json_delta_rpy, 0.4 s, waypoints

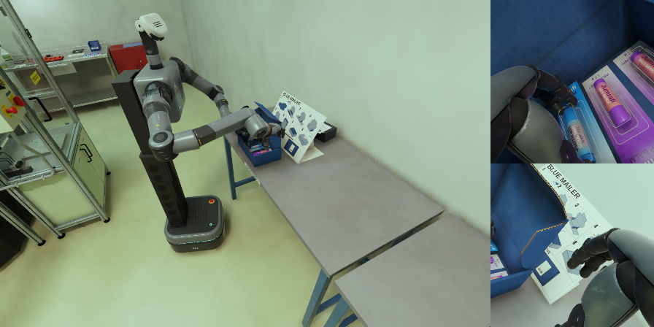R 577 -304 1125, 17 20 -96, 63 73 27, 75, tips 16 1 124, 28 92 125, 6 93 125, -17 93 121. L 530 -39 918, -1 0 -100, -95 -31 1, 72, tips 18 -2 124, 28 -90 125, 6 -91 125, -16 -86 121. Base. Camera 403 -1184 1737, 3 77 -64, 100 -9 -5

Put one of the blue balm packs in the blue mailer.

{"right": {"position": {"x": -0.2, "y": -1.0, "z": -0.2}, "thumb": {"thumb_x": 0.1, "thumb_y": 0.0, "thumb_z": 0.0}, "index": {"index_x": -0.4, "index_y": -0.5, "index_z": -0.3}, "middle": {"middle_x": 0.0, "middle_y": 0.2, "middle_z": 0.0}, "ring": {"ring_x": 0.3, "ring_y": 0.2, "ring_z": 0.0}}, "left": {"position": {"x": 2.6, "y": 0.1, "z": -15.1}, "rotation": {"roll": -0.2, "pitch": -0.2, "yaw": -0.3}, "grip": 0.78, "thumb": {"thumb_x": 0.0, "thumb_y": 1.0, "thumb_z": 0.0}, "index": {"index_x": 0.0, "index_y": -1.2, "index_z": 0.1}, "middle": {"middle_x": 0.0, "middle_y": -1.0, "middle_z": 0.0}, "ring": {"ring_x": 0.0, "ring_y": -2.0, "ring_z": 0.0}}, "base": {"forward": 0.1, "left": 0.0, "turn_left": 0.0}}
